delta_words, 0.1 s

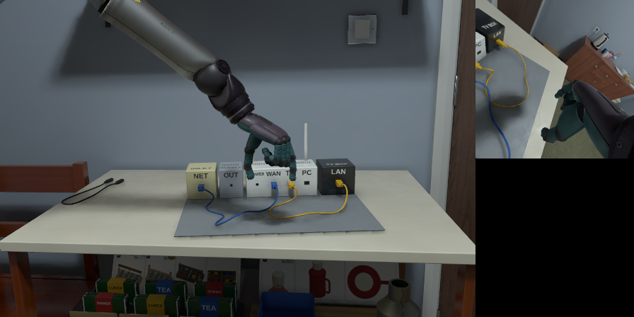R 63 252 921, 0 100 1, 99 0 -15, 49, tips 15 3 123, 15 92 126, 6 43 75, -10 40 66, -21 39 60. Base. Camera 386, -1 23 97, 100 3 0

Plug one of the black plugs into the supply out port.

R left 53 down 4 away 45 tipaway 2 cw 2 tipright 1 close 13t500512485i500493490m500500500r500500500l500500500
